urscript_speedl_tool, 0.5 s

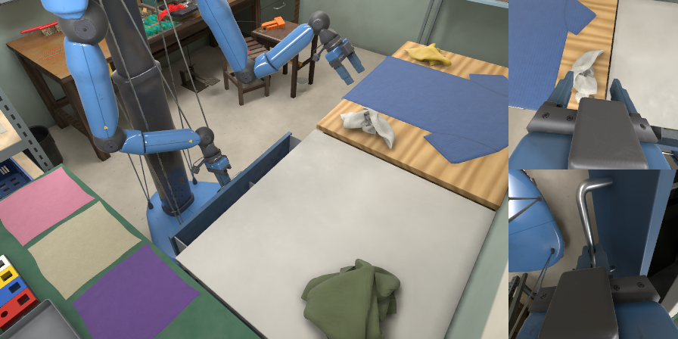R -141 992 872, 31 92 -25, 71 -40 -58, 12. L 345 639 1080, 60 70 -38, -62 12 -77, 70. Base. Camera 1047, -2 72 69, 100 3 0

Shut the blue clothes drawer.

speedl(in_tool([0.000, 0.070, 0.031, -0.29, -0.01, 0.01]), a=5) # right
rq_move(255) # right
speedl(in_tool([0.000, 0.000, 0.000, 0.00, 0.00, 0.00]), a=5) # left
rq_move(64) # left
set_base([0.000, 0.000, 0.000])
